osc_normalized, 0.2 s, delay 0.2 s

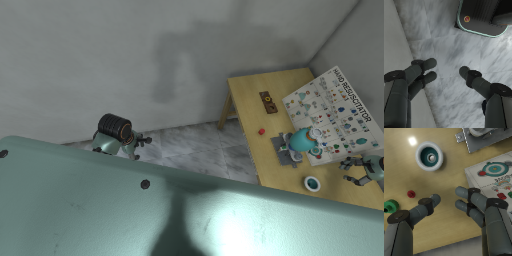R 362 -605 880, 0 11 -99, 100 5 0, 22, tips 0 -20 145, 12 19 146, -12 18 146. L 272 276 918, 0 0 -100, -99 -17 0, 34, tips 0 26 145, 12 -25 147, -12 -25 146. Base. Camera 111 10 1605, 41 8 -91, 20 -98 0

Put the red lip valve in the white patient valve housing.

[-0.231, -0.093, -0.125, -0.038, -0.007, 0.086, 0.65, 0.000, 0.000, 0.000, 0.000, 0.000, 0.000, 0.000, 0.000, 0.000, 0.000, 0.000, 0.000, 0.000, 0.000, 0.000, 0.46, 0.000, 0.000, 0.000, 0.000, 0.000, 0.000, 0.000, 0.000, 0.000, 0.000, 0.000, 0.000]
